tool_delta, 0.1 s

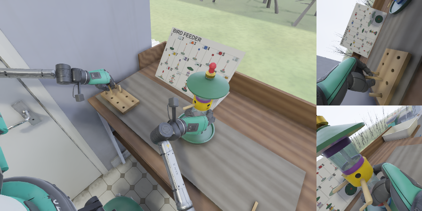R 158 463 388, 27 40 88, 95 0 -30, 50, tips 15 14 124, 24 78 125, 6 81 125, -10 40 66, -22 39 60. L -252 495 567, 1 91 42, -91 19 -37, 0, tips 19 -38 124, 19 -60 126, 6 -44 74, -10 -40 66, -21 -39 60. Base. Camera 1538, -1 74 67, 100 1 0

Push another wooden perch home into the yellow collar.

R500499500500500500485t500505500i500498500m500498500r500500500l501500499 L500476493499509497500t501496499i500504499m500500499r500500500l500500500 B500500500
